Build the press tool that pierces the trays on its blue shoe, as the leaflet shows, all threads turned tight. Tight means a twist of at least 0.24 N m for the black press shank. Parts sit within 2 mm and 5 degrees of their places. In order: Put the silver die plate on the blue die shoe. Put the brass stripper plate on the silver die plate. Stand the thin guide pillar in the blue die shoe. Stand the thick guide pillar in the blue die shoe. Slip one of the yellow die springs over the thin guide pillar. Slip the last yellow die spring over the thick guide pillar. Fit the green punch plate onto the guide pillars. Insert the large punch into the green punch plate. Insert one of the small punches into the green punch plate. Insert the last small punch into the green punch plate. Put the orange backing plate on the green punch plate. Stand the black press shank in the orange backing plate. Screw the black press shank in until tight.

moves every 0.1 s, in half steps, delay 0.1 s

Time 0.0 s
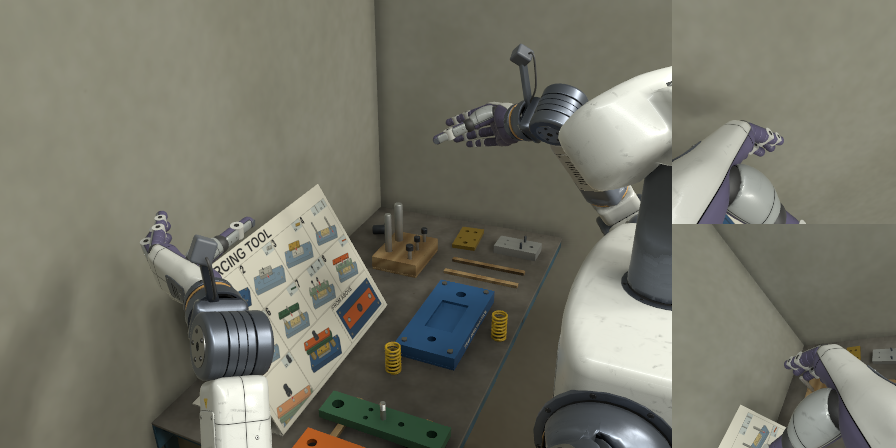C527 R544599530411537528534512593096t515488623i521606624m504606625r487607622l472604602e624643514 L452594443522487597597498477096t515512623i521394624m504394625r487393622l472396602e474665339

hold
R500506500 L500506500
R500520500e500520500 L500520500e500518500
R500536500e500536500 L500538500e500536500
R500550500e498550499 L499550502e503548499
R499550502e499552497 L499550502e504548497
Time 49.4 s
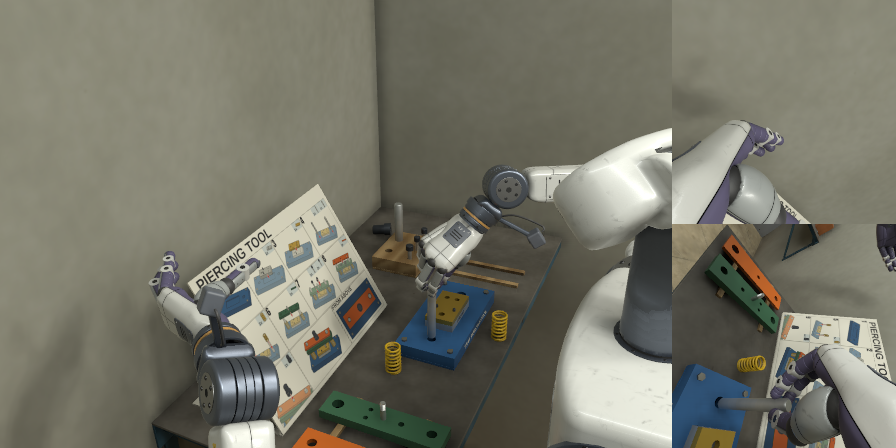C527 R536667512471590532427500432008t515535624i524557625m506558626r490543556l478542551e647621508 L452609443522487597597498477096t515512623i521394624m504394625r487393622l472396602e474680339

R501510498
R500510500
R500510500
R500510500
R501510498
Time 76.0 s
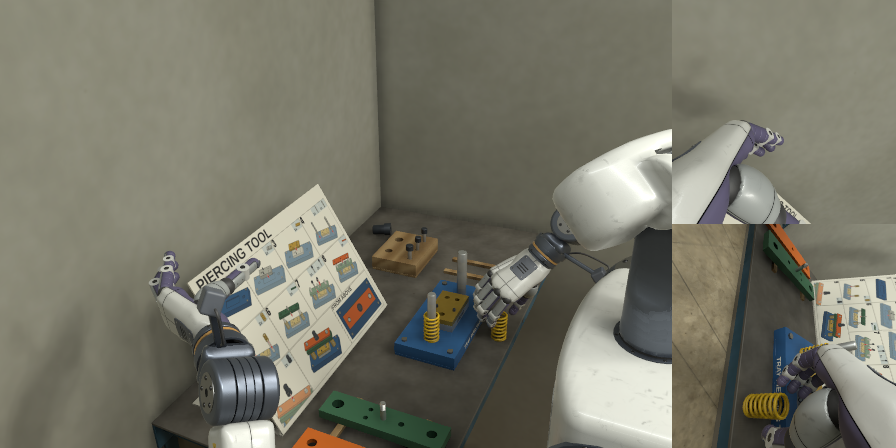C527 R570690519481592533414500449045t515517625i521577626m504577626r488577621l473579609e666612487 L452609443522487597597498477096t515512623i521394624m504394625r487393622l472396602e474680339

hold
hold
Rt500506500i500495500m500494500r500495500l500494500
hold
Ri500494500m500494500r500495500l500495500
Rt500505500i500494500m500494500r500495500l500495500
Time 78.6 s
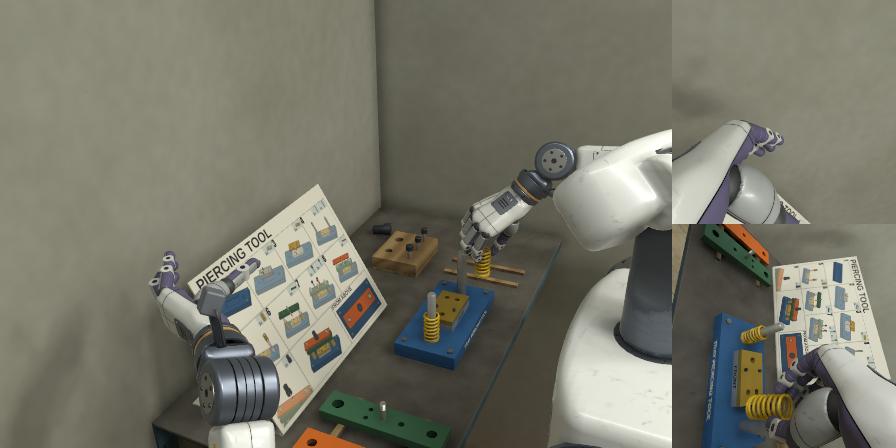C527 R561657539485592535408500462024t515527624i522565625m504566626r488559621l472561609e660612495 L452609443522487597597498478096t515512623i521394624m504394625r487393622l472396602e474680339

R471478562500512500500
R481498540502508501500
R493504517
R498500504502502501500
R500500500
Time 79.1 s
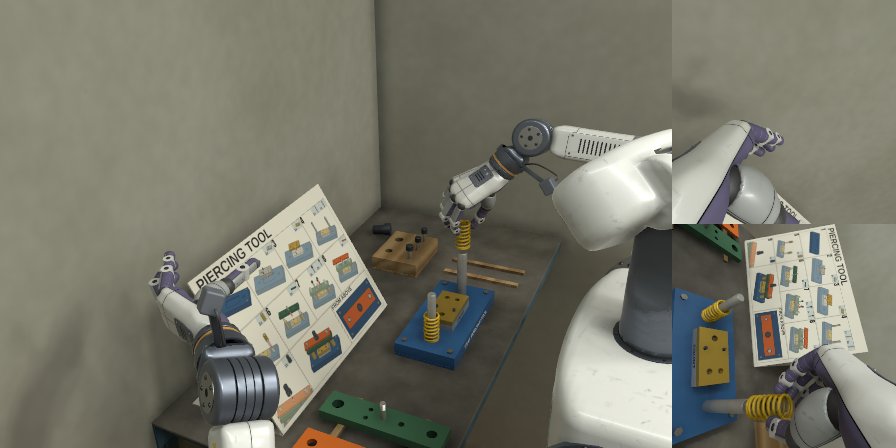C527 R556655549487592536405500468024t515527624i522565625m504566626r488559621l472561609e654614501 L452609443522487597597498477096t515512623i521394624m504394625r487393622l472396602e474680339

hold
hold
hold
R501506498
R501512498
R499518497
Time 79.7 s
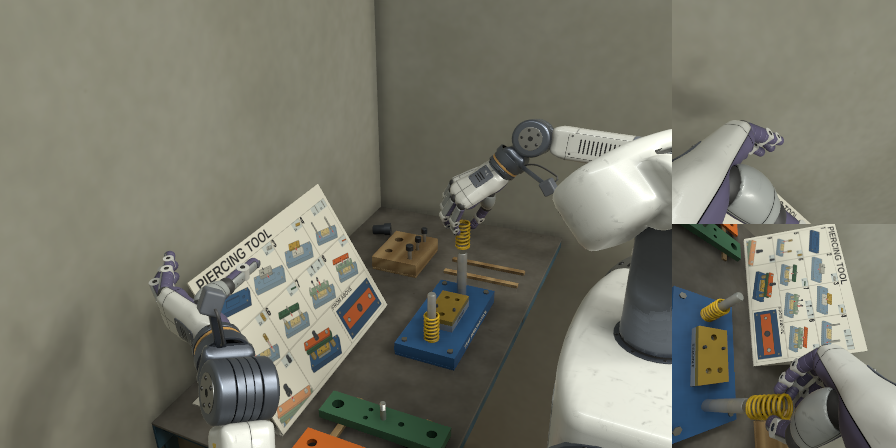C527 R556656548488592536405500468024t515527624i522565625m504566626r488559621l472561609e654614501 L452609443522487597597498477096t515512623i521394624m504394625r487393622l472396602e474680339

R500520500
R500524500
R500526500
R501538498
R501552498
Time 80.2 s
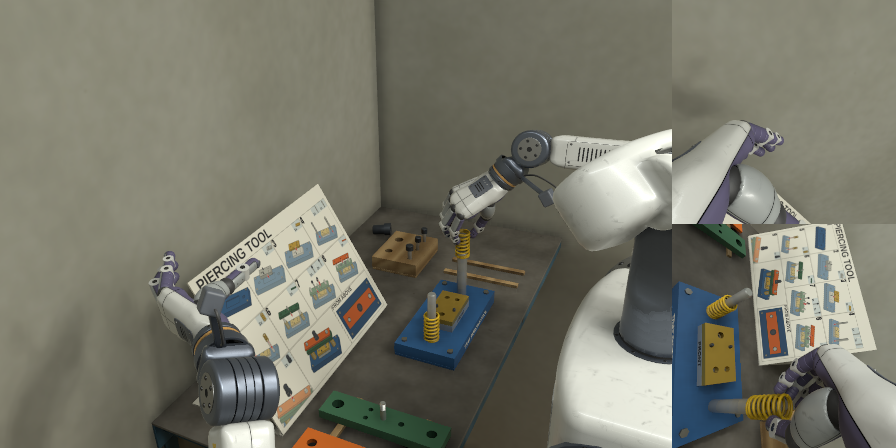C527 R556662548488592536405500468024t515527624i522565625m504566626r488559621l472561609e654614501 L452609443522487597597498477096t515512623i521394624m504394625r487393622l472396602e474680339

R500564500
R500568500
R500566500
R500560500t502509498m500495498
R500544500
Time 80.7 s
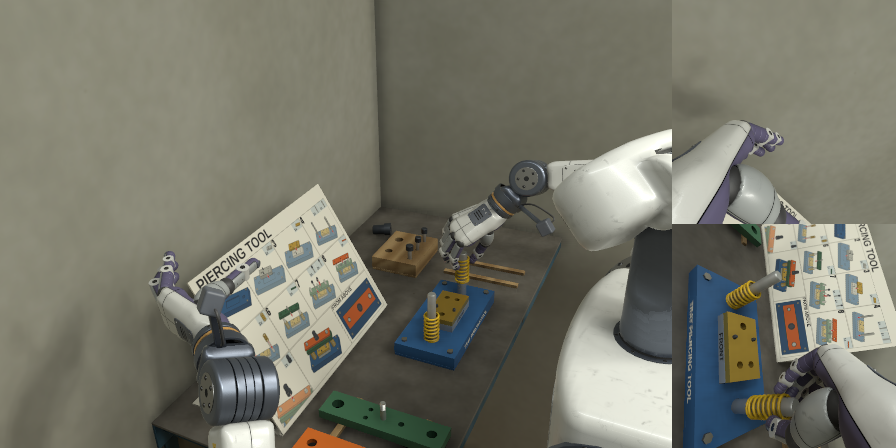C527 R556680548488592536405500468024t515527624i522565625m504566626r488559621l472561609e653616502 L452609443522487597597498477096t515512623i521394624m504394625r487393622l472396602e474680339

R500528500
hold
hold
Rt499508498m500496499
Rt499506499i499496499m500497499
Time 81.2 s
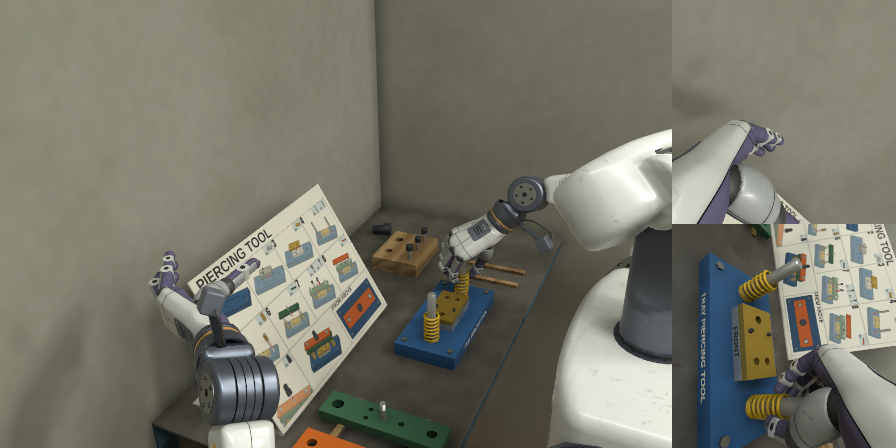C527 R556683548488592536405500468024t516526624i522565625m504566626r488559621l472561609e652616503 L452609443522487597597498477096t515512623i521394624m504394625r487393622l472396602e474680339

R500500500
Rt500503499i500498499m500498499
R500498500t501501500i501500500m501500500
Rt501498500i501502500m500502500r500502500l500502500
R500496500t500496500i500505500m500504500r500505500l500505500
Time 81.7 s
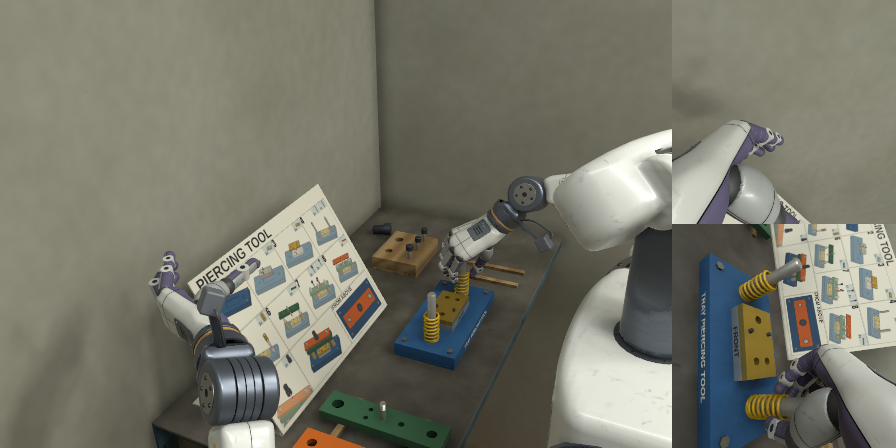C527 R556683548488592536405500468028t516524625i522566625m504567626r488560621l472562609e652616503 L452609443522487597597498477096t515512623i521394624m504394625r487393622l472396602e474680339

R500496500t500492500i500510500m500509500r500512500l499513500
R500496500t499494500i499508500m500507500r500510500l499514500
R500490500t499497500i499504500r500510500l501510500
R500480500t499500500
R500460500l501501500
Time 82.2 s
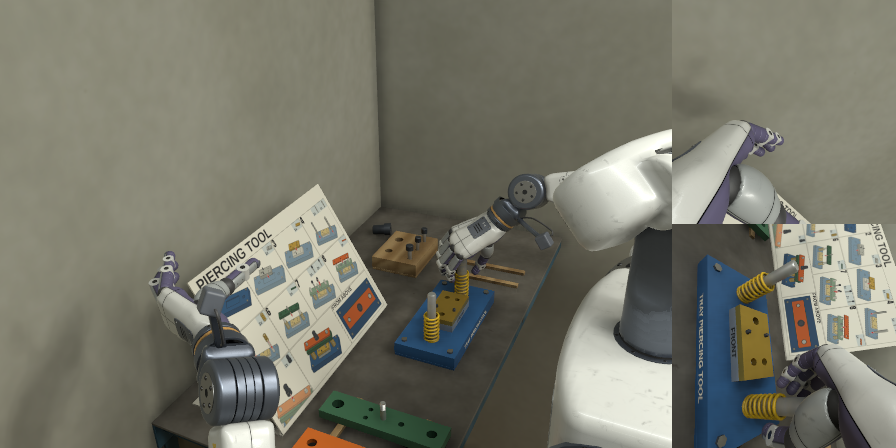C527 R556680548488592536405500468041t515518625i521574625m504575626r488574621l473577609e653616503 L452609443522487597597498477096t515512623i521394624m504394625r487393622l472396602e474680339

R500440500
R500434500m500499500
R500448500
R500468500
hold
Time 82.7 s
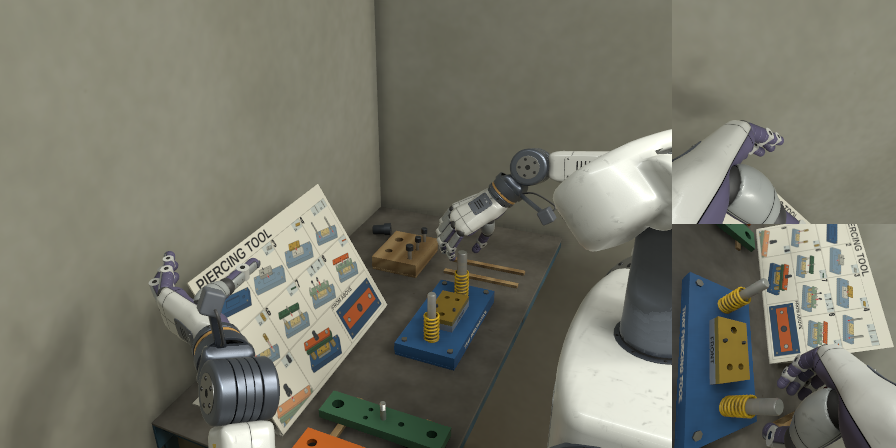C527 R556668548488592536405500468041t515519625i521574625m504574626r488575621l473577609e654614501 L452609443522487597597498477096t515512623i521394624m504394625r487393622l472396602e474680339

R500498500
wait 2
Ri500502501m500501500
Rt500493501i501509502m500505501r500495498l500499500
Rt500482501i502520501m501516501r500481487l503485496
Rt500475499i502523499m502525500r502466464l506466481
Rt500476497i502521497m502526499r502472455l506466463
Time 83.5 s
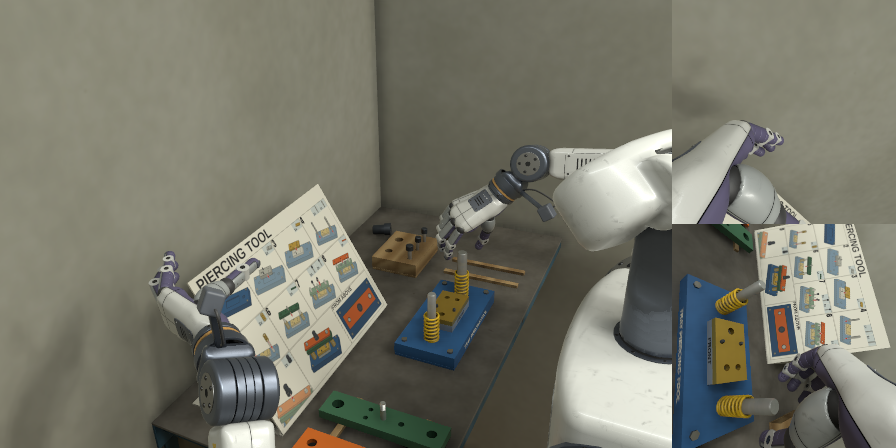C527 R556667548488592536405500468074t515503626i522593627m505589627r488553606l475559604e654614501 L452609443522487597597498477096t515512623i521394624m504394625r487393622l472396602e474680339

Rr502486464l503481459
Rr501498483l501495471
hold
Ri500501500r500501495l500500495
hold
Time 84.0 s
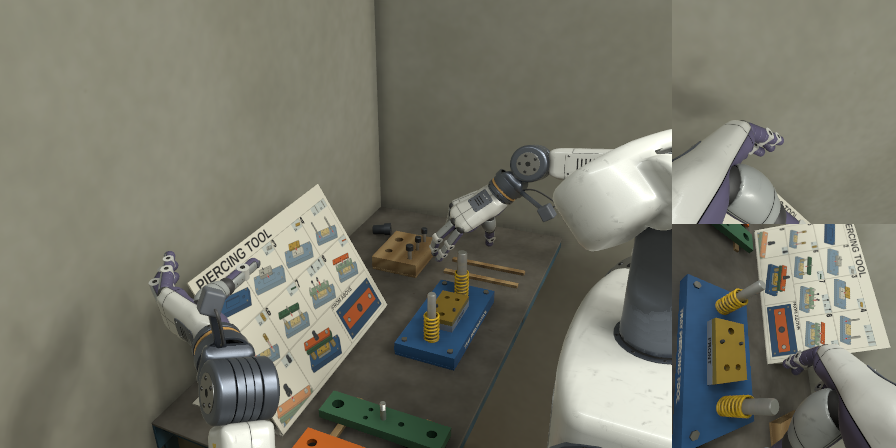C527 R556667548488592536405500468096t515488623i524606624m506606626r490539569l479539561e654614501 L452609443522487597597498477096t515512623i521394624m504394625r487393622l472396602e474680339

hold
R494498490500498500500t500517502i500489501m500488500
R487496474498494499500i500487501
R472492451494488499500t500514501i500488500m500489500
R460486431490482497500t500503500i500497500
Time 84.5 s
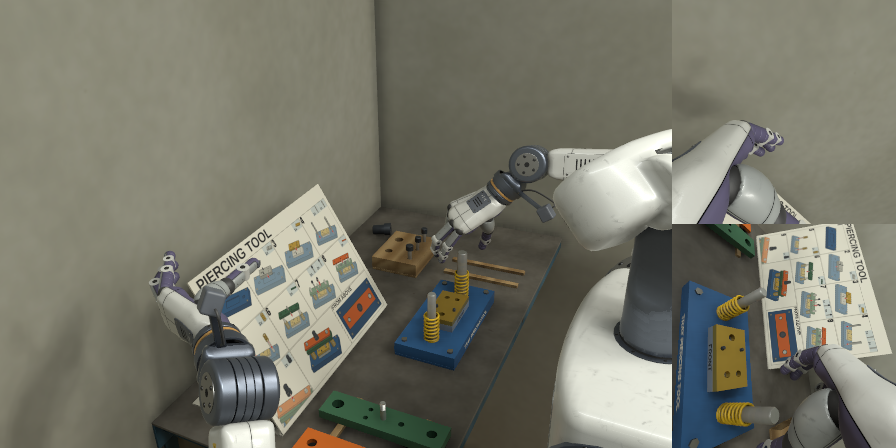C527 R553667543486593534407500464075t515504625i523592626m506594626r490540566l478539560e654615502 L452609443522487597597498477096t515512623i521394624m504394625r487393622l472396602e474680339

R453484415489478494500t500502500i500496500m500496500
R450484411489478494500m500496500
R450486409489478494500t500503500i501500500m500500499
R448488408488476493500t500508500i500499500m500498499r500500497l501500498
R448494408488476493500t500501500m500499500r500500499l501500500
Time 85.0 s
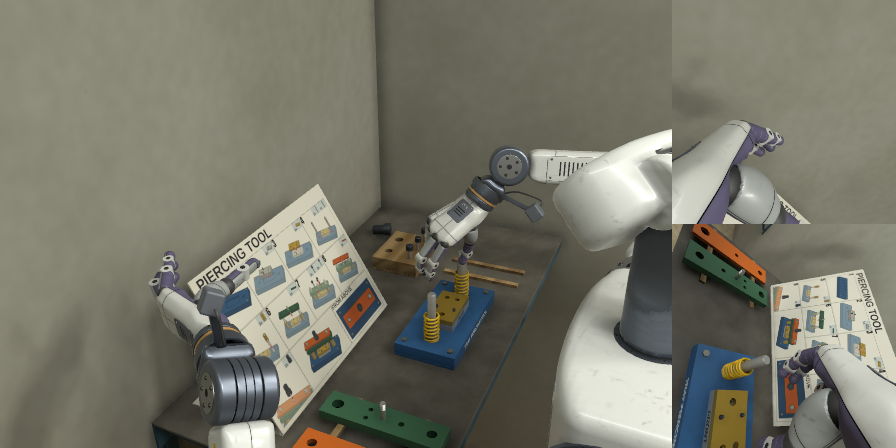C527 R539663518486597521417500445066t515509625i524589626m506590625r490540565l479539559e646620509 L452609443522487597597498477096t515512623i521394624m504394625r487393622l472396602e474680339

R449500410490478492500t500504500i500496500m500496500r500500498l500500499
R450508409490478492500t500496500i500499500m500499501r500500501l500500501
R448516408490478492500
R449524410490478492500i500501500m500501500
R449532413490478492500
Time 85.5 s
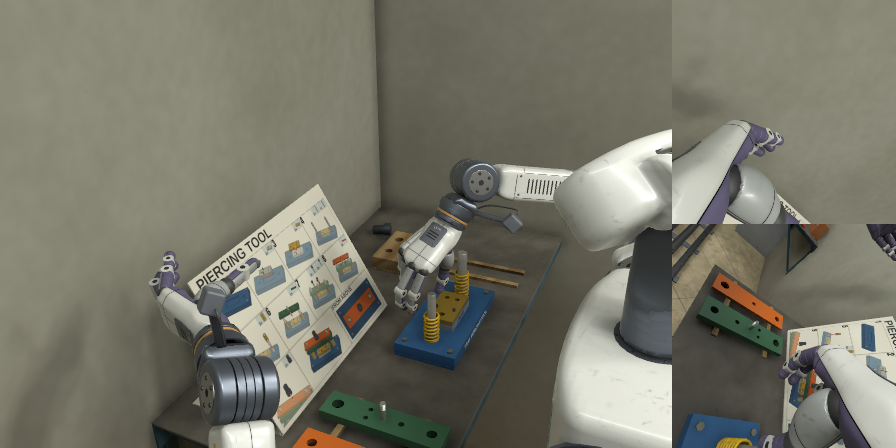C527 R526666494490599511429500429067t515506625i524588626m506589626r490540566l479539559e627634519 L452609443522487597597498478096t515512623i521394624m504394625r487393622l472396602e474680339

R451538414491478491500
R453542415491478491500
R451544414493478492500
R452546417493480492500e404546500
R455544421493480492500
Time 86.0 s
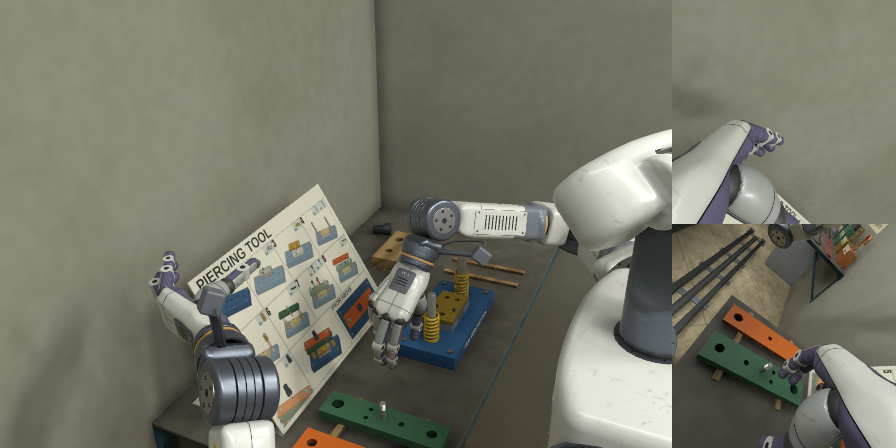C527 R514678472497600503444501417067t515506625i524588626m506589625r490540566l479539559e602648522 L452609443522487597597498478096t515512623i521394624m504394625r487393622l472396602e474680339

R460538428495482493500
R471528445496486495500
R481518464497492496500
R491508484
hold
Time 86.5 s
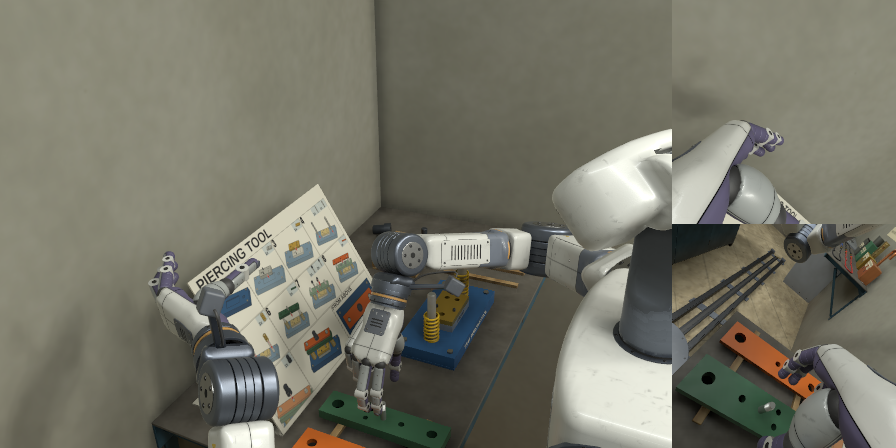C527 R509683461501600500451501413068t515506625i524588626m506589625r490540566l479539559e588655519 L452609443522487597597498477096t515512623i521394624m504394625r487393622l472396602e474680339

hold
hold
R500516500
R499534502
R501554503
R501566503
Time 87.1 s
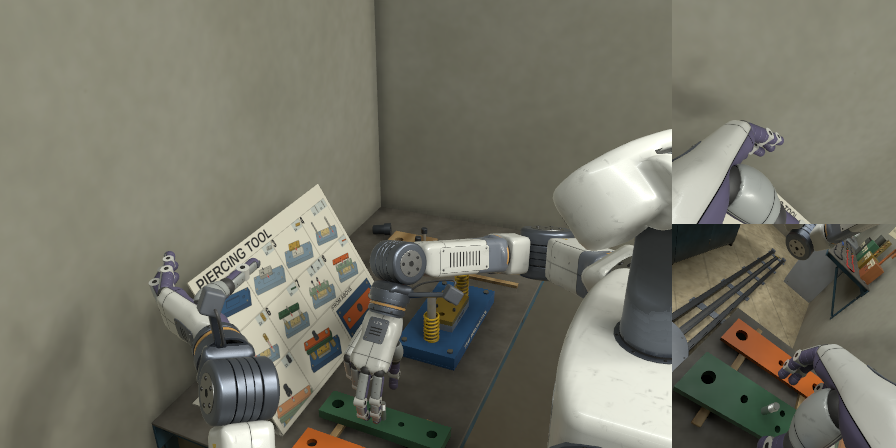C527 R509691462500600500451500413068t515506625i524588626m506589625r490540566l479539559e589657519 L452609443522487597597498477096t515512623i521394624m504394625r487393622l472396602e474680339

R500558500
R500538500
R500518500
hold
hold
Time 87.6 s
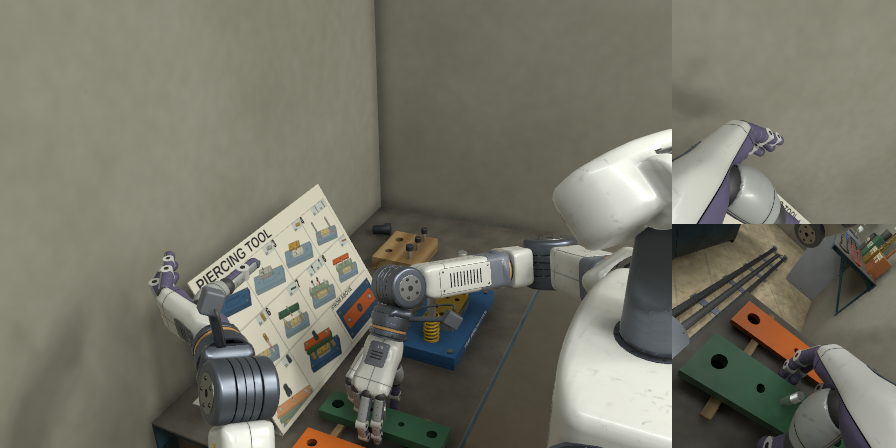C527 R509698462500600500451500413068t515506625i524588626m506589625r490540566l479539559e591661518 L452609443522487597597498477096t515512623i521394624m504394625r487393622l472396602e474680339

hold
Rt500503500i500496500m500495500
hold
Rm500495500
Rt500503500i500496500m500495500
Rt500503500i500496500m500495500
Ri500495500m500495500
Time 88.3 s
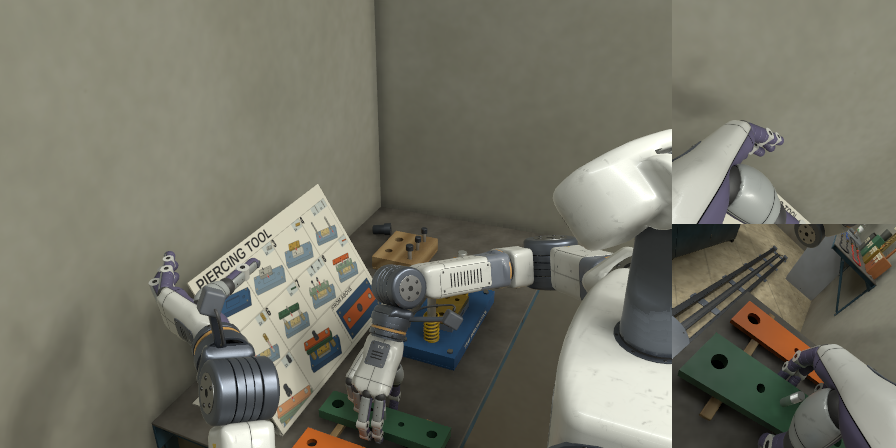C527 R509698462500600500451500413057t515510625i524582626m506582625r490540566l479539559e591661518 L452609443522487597597498477096t515512623i521394624m504394625r487393622l472396602e474680339

Rt500503500i500495500m501500500
Rt500503500i500501500m500501500
Rt500504500i500501500
Rt500504500
Rt500504500
